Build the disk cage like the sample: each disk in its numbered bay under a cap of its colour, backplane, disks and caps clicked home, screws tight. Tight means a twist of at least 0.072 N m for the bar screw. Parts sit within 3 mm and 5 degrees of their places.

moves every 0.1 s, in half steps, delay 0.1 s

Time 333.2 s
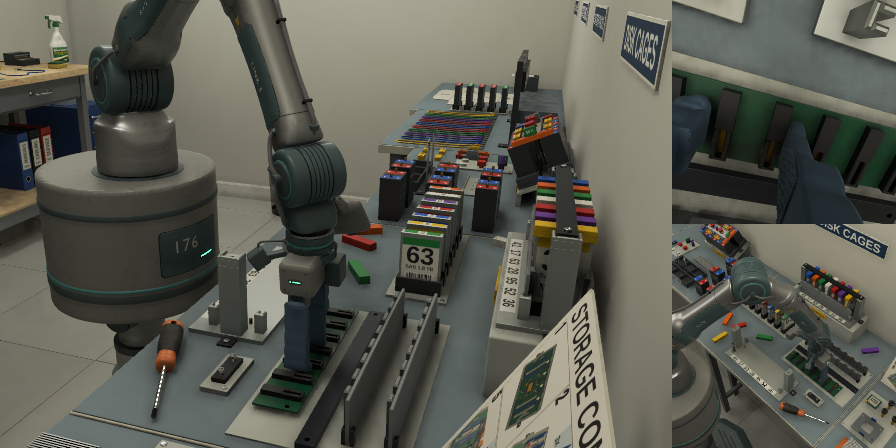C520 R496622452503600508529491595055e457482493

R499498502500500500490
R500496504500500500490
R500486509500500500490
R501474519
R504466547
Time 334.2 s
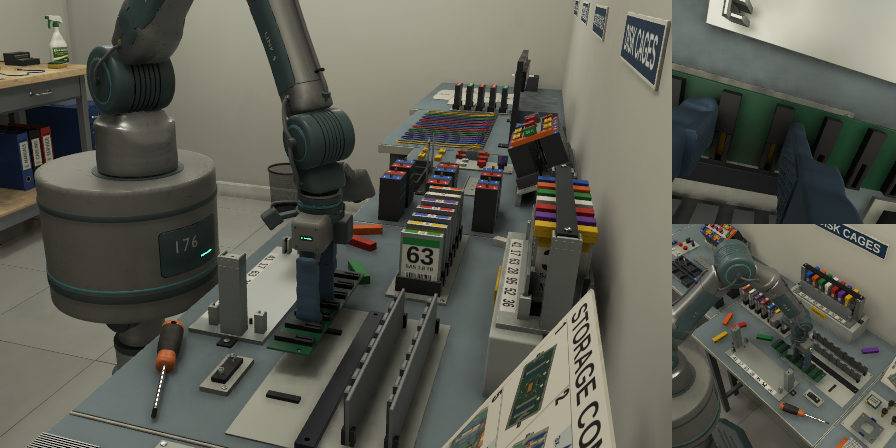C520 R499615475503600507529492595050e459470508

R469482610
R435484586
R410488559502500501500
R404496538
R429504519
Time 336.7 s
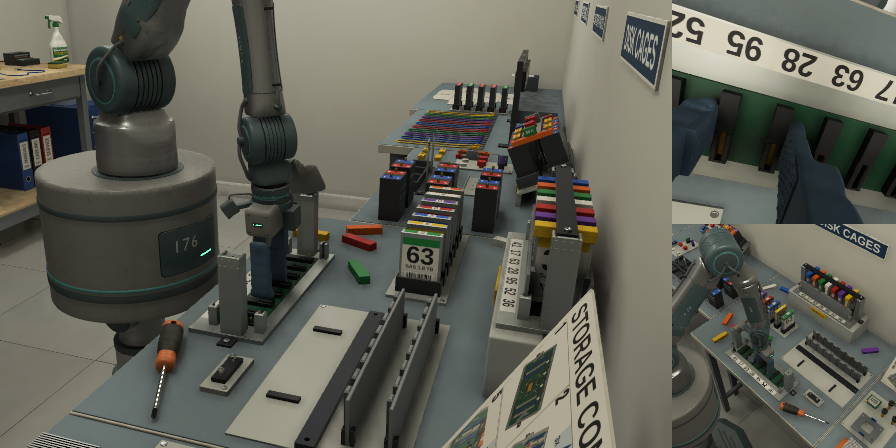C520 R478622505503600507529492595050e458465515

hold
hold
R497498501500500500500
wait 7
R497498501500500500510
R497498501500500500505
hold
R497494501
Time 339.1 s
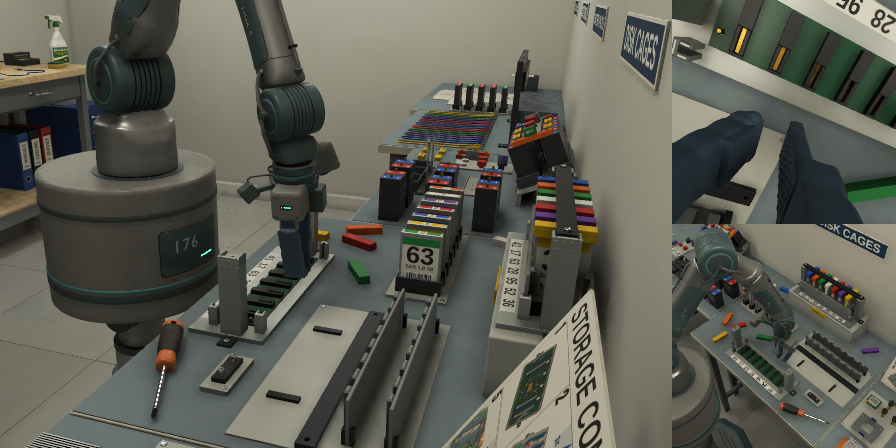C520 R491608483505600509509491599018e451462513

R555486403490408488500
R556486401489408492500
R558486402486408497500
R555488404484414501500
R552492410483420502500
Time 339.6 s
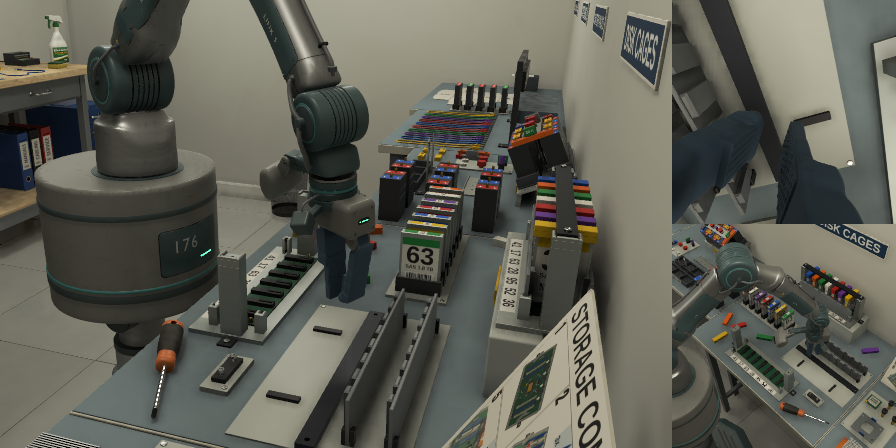C520 R507605456506600507430499571018e457473502

R539500430486438502500
R525508457490460502500
R510508481493480501500
R505502496
R501498503
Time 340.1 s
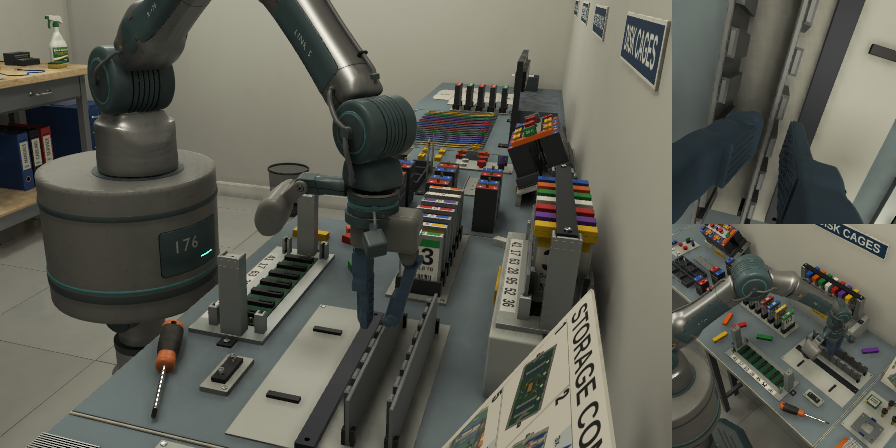C520 R516606439502600500404502529018e462483496

hold
hold
R499504502
R498514504
R500530504
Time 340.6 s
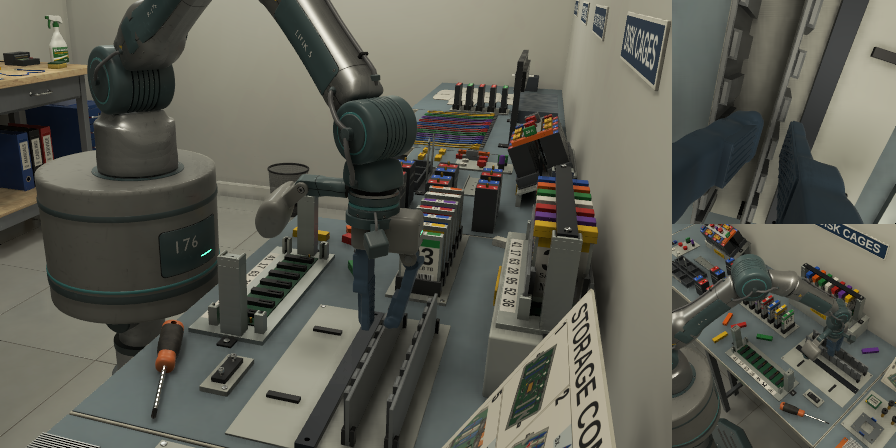C520 R516607439502600499404503529018e463483496

R501542503
R502540501499500502500
R502526501499500502482
R503512504
hold
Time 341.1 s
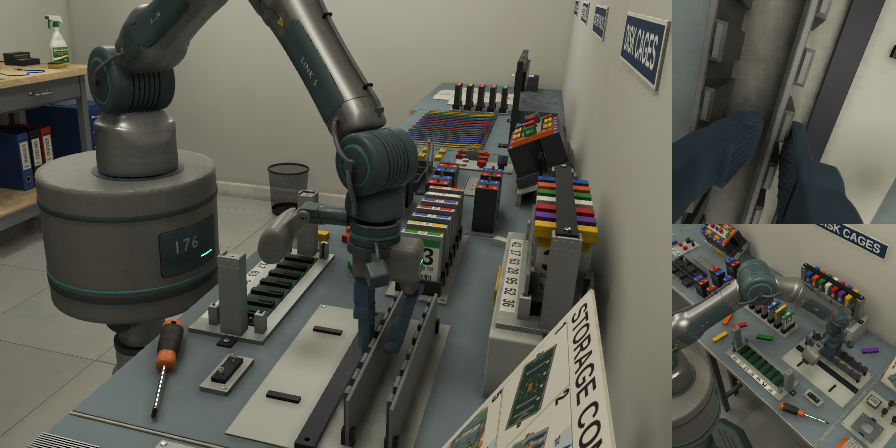C520 R516616439501600499404502529018e465489494

hold
hold
R499488502
R499472502
R497448505
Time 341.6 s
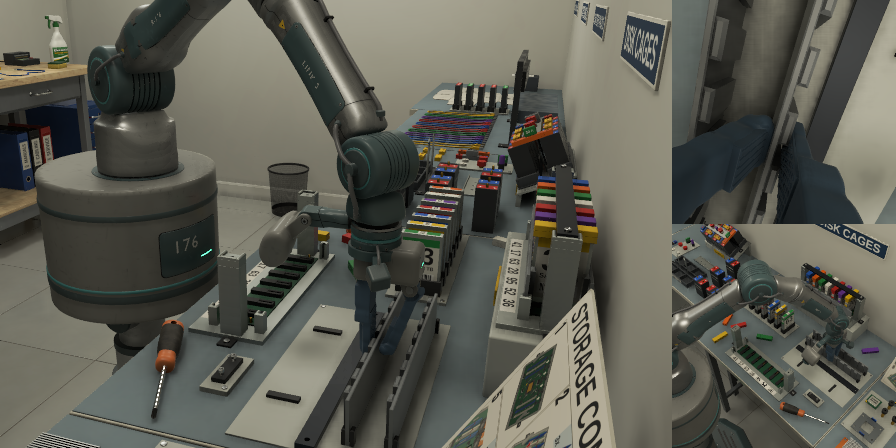C520 R517616439501600499404502529010e466489494

R495424509
R489424530
R480442560
R467470593
R457488617
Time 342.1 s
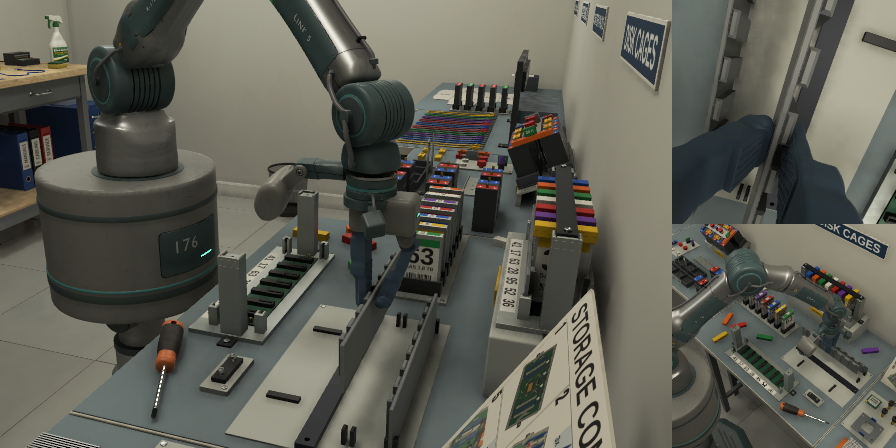C520 R514601445502600499404502529010e460477501

R450500630502500501500
R449502631
R449502631503500504500
R449502631
R442506619503500504500
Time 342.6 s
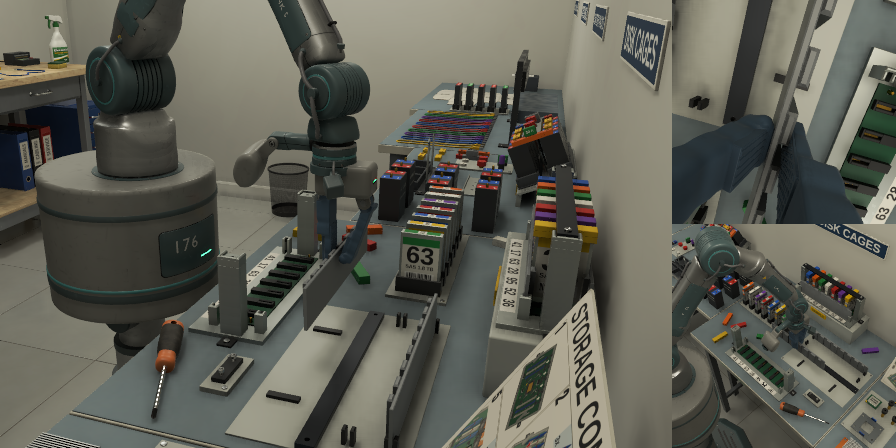C520 R502600478501600498404502529010e454461518

R431508597
R434512565504500502500
R451516533
R474512511
R489504503
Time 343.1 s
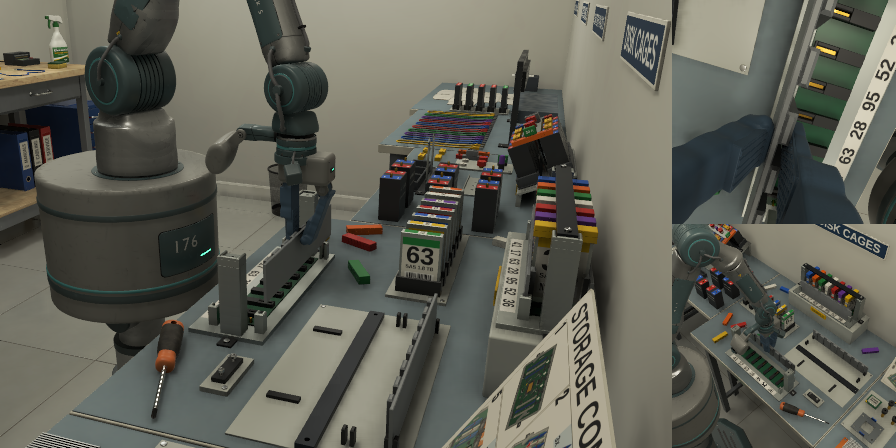C520 R487603501500600499404500529010e449455527

hold
hold
R497498501
R498504499497500501500
R498510499495498502500
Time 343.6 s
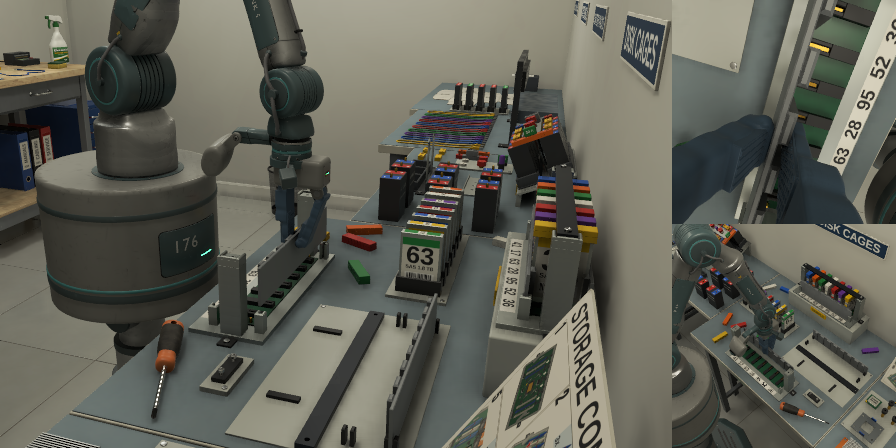C520 R485605501499600500404499529010e449455527

R498512499495498502500
R499510502497500501500
R498506504
R500502504
R498500504503500499500
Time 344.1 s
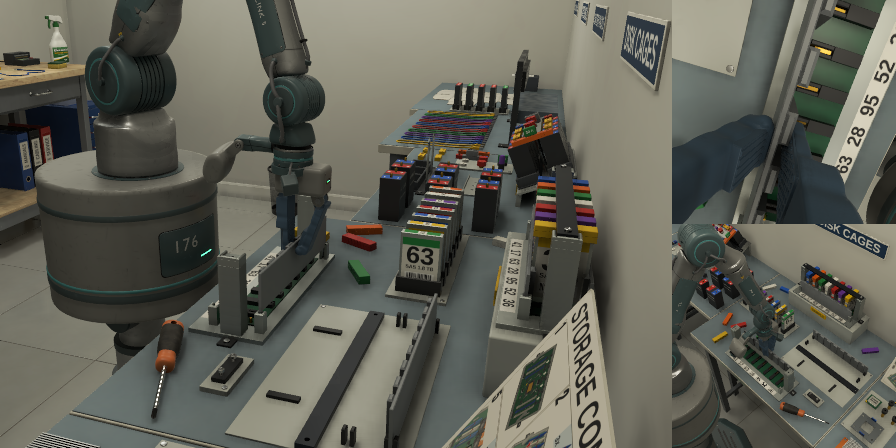C520 R485608501498600497404499529010e452457526

R499500502
R497502501503500499500
hold
R497500501
R497502501
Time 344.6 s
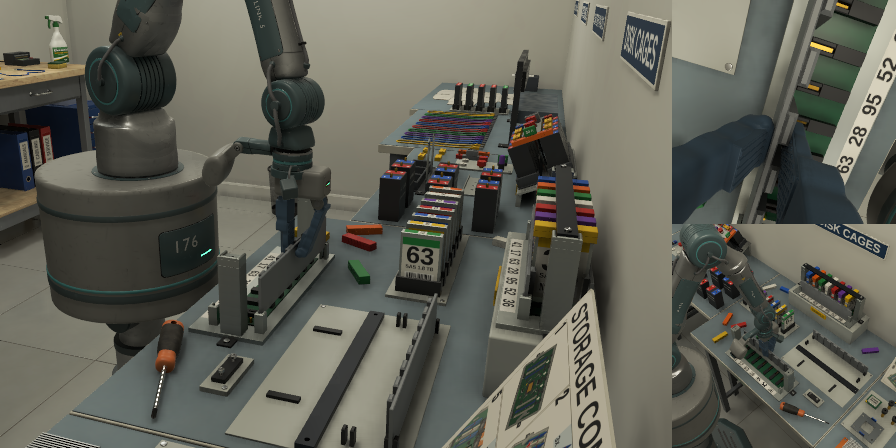C520 R485609501499600499404499529010e453457525

R497508501
R498514499
R498520499
R500522500
R499516502
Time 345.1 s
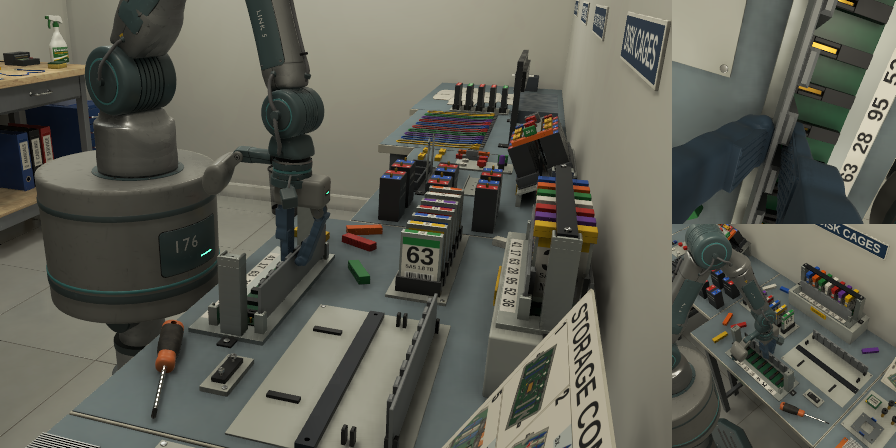C520 R485613501498600499404499529010e455460523

R499506502501500498500
R497502501
hold
hold
R499498502
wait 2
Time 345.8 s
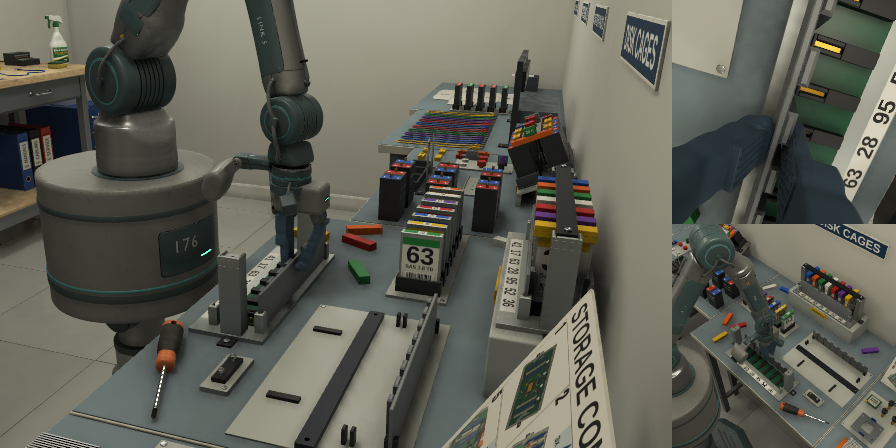C520 R485615501499600499404499529010e457461522

hold
R500498500500500500510
R500498500500500500508
hold
R497498501
R497496501
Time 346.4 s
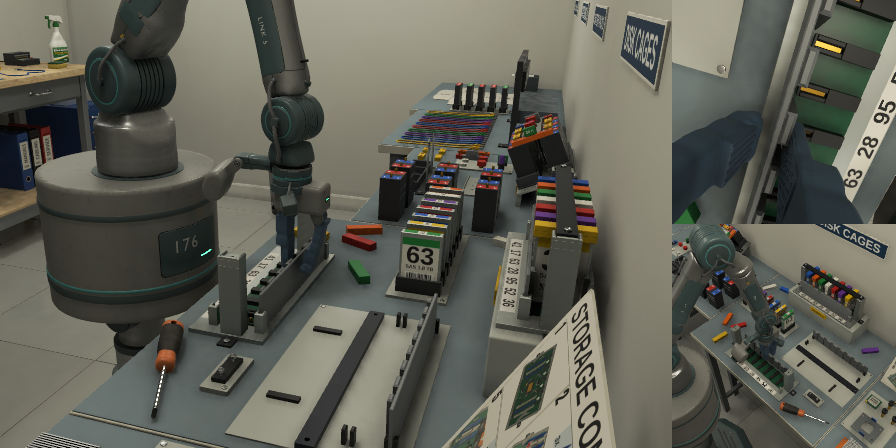C520 R485615501499600500404499529018e457461522

R497492501
R496480503
R495456502
R500438496
R510436481
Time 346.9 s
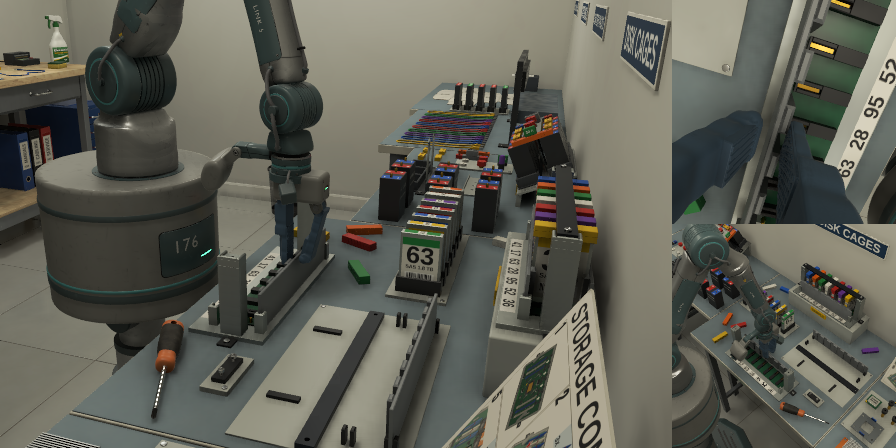C520 R485609501499600499404499529018e453458524

R526450459
R544474433
R556494414
R563502406
R563502406
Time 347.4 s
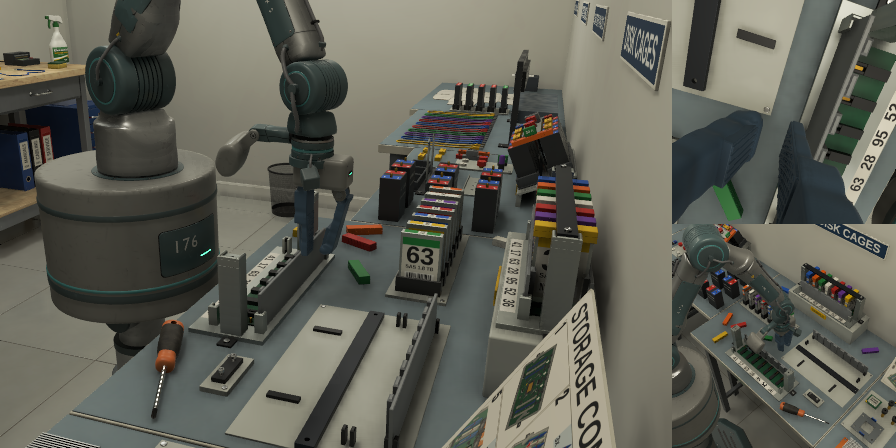C520 R496601484499600500404499529018e451458522

R560502407
R561502405
R564504405497500496500
R564504407
R563502406
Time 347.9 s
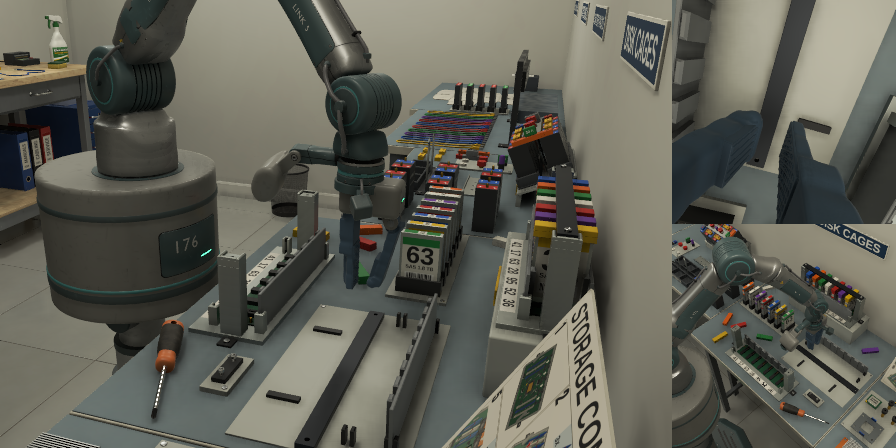C520 R513602458499600500404499529018e460471508

R561504410497502496500
R556510419
R545512436497500496500
R528514460
R511510483
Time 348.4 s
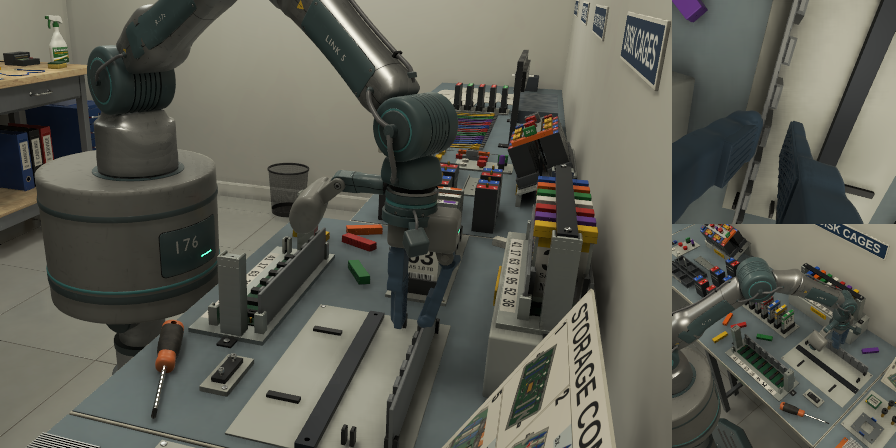C520 R527605436500600500404500529018e468489496

R504504497
hold
hold
hold
R500508504
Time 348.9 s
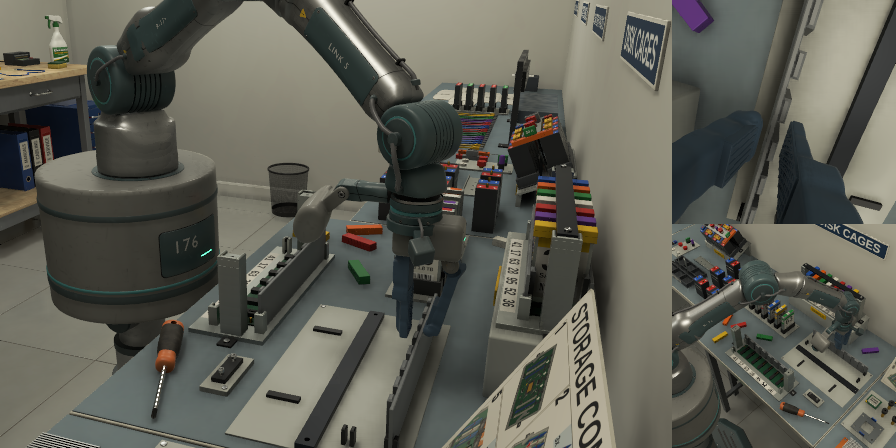C520 R528607435501600499404501529018e469492494

R500520504501498498500
R500534504
R499542502
R502534501
R502518501498500499482
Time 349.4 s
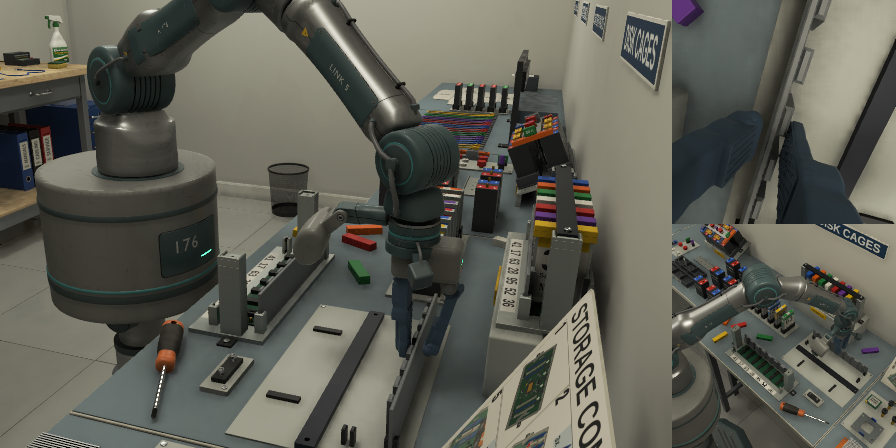C520 R528615435502600500404502528018e470496493

R501504503
hold
hold
R499496502500500500500
R499484502
